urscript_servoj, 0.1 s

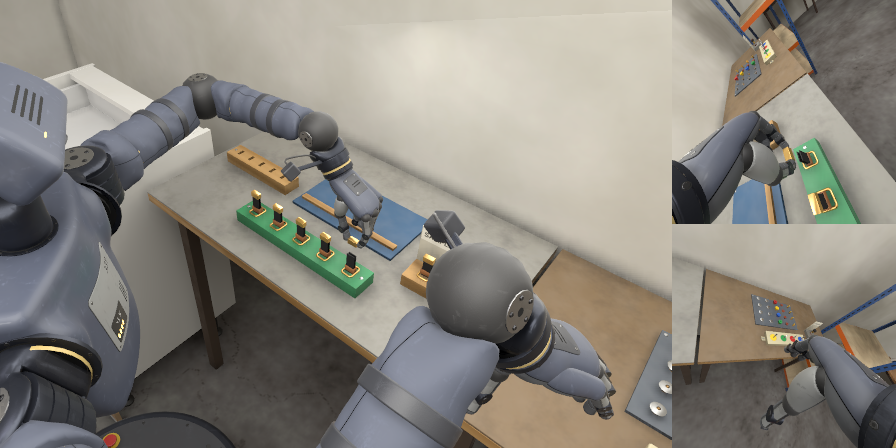R joints 119 54 -84 86 -95 89 -148, 579 -321 333, 0 0 -100, 100 0 0, 96, tips 15 -12 123, 21 106 124, 4 106 125, -13 107 122, -28 104 102. L joints 93 55 -86 107 92 -59 3, 534 160 117, 0 0 -100, -64 76 0, 8, tips 15 -30 124, 15 -62 125, 7 -45 63, -10 -42 56, -22 -42 51. Torso joints 566. Base. Camera 313 -547 802, 19 73 -66, 97 -22 3
servoj([2.0684, 0.9492, -1.4590, 1.5075, -1.6561, 1.5567, -2.5874]) # right
rq_move(0) # right
set_thumb([0.015, -0.012, 0.123]) # right
set_index([0.021, 0.106, 0.124]) # right
set_middle([0.004, 0.106, 0.125]) # right
set_ring([-0.013, 0.107, 0.122]) # right
set_little([-0.028, 0.104, 0.102]) # right
servoj([1.6241, 0.9586, -1.4987, 1.8733, 1.6030, -1.0241, 0.0568]) # left
rq_move(233) # left
set_thumb([0.015, -0.030, 0.124]) # left
set_index([0.015, -0.062, 0.125]) # left
set_middle([0.007, -0.045, 0.063]) # left
set_ring([-0.010, -0.042, 0.056]) # left
set_little([-0.022, -0.042, 0.051]) # left
set_torso([0.566])
set_base([0.000, 0.000, 0.0000])

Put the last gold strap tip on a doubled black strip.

servoj([1.6026, 0.9553, -1.4963, 1.8756, 1.6209, -1.0126, 0.0006]) # left
rq_move(255) # left
set_thumb([0.017, -0.047, 0.119]) # left
set_index([0.018, -0.046, 0.120]) # left
set_ring([-0.010, -0.041, 0.057]) # left
set_little([-0.021, -0.041, 0.052]) # left
set_base([0.000, 0.000, -0.0001])
